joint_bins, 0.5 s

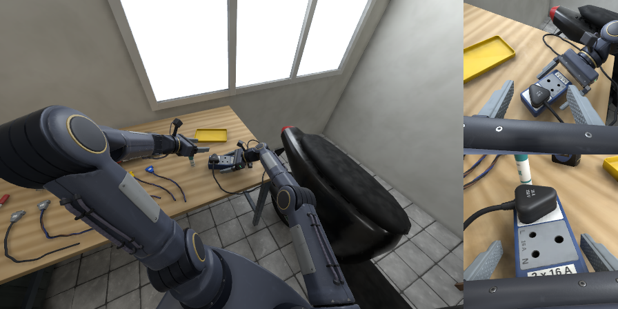R joints -30 99 4 16 40 68 87, 526 340 20, -29 81 -51, 94 34 0, 106. L joints 47 3 2 116 65 41 64, 444 408 191, 80 -24 -55, -29 -96 1, 72. Torso joints 457. Camera 44 40 672, 62 33 -72, 47 -88 0

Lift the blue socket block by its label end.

128 129 128 126 128 129 129 114 128 128 128 128 128 128 128 167 128
